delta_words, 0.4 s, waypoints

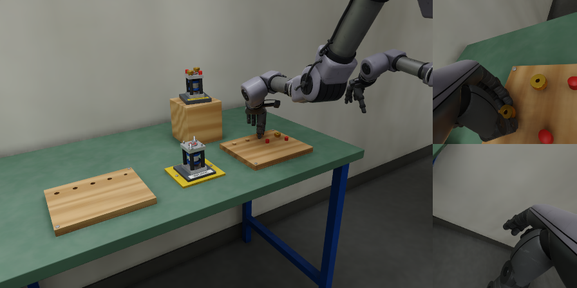R 570 420 1344, 20 97 10, -17 -7 98, 96, tips 15 -12 123, 26 105 124, 5 106 125, -16 106 122, -40 102 103. L 157 479 1205, 0 100 0, -23 0 -97, 20, tips 15 -27 125, 22 -62 126, 5 -64 125, -11 -40 66, -27 -37 60. Base. Camera 1365, -1 40 92, 100 3 0

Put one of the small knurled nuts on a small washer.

R right 0 L left 1 up 2 close 18t501483495i499508497m500508497r500500495l500500496
